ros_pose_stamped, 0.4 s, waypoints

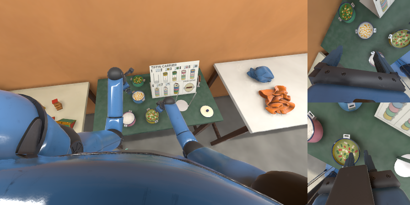R 516 63 104, 20 32 -93, 85 -52 0, 32. L 547 301 294, 35 7 -93, -64 -72 -29, 94. Base. Camera 95 13 965, 48 10 -87, 20 -98 0
right_pose: {position: {x: 0.5156, y: 0.0629, z: 0.1042}, orientation: {x: -0.856, y: -0.480, z: -0.166, w: 0.093}}
right_gripper: {position: 0.0318}
left_pose: {position: {x: 0.5465, y: 0.3013, z: 0.2935}, orientation: {x: -0.914, y: 0.364, z: -0.152, w: 0.097}}
left_gripper: {position: 0.0940}
base: {forward: 0.0000, left: 0.0000, turn_left: 0.000}

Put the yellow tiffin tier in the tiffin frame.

right_pose: {position: {x: 0.5228, y: 0.0717, z: 0.0533}, orientation: {x: -0.856, y: -0.480, z: -0.166, w: 0.093}}
left_pose: {position: {x: 0.5466, y: 0.3013, z: 0.2935}, orientation: {x: -0.914, y: 0.364, z: -0.152, w: 0.097}}
